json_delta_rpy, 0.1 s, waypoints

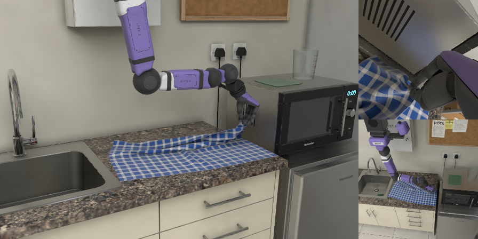R 489 -41 1023, -4 0 -100, 100 -4 -4, 0, tips 16 42 122, 22 55 121, 5 42 120, -13 47 120, -28 50 106. Base. Camera -479 -1159 1451, 48 83 -28, 87 -50 1

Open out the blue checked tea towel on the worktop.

{"arm": {"position": {"x": -0.3, "y": 0.3, "z": 0.7}, "rotation": {"roll": 0.3, "pitch": -0.2, "yaw": -0.2}, "thumb": {"thumb_x": 6.8, "thumb_y": 40.0, "thumb_z": -28.8}, "index": {"index_x": -3.4, "index_y": -25.4, "index_z": -12.2}, "middle": {"middle_x": 0.9, "middle_y": -7.3, "middle_z": -4.1}, "ring": {"ring_x": 0.0, "ring_y": 0.7, "ring_z": 0.0}, "little": {"little_x": 0.1, "little_y": -0.1, "little_z": 0.3}}, "base": {"forward": -0.6, "left": 0.0, "turn_left": 0.0}}
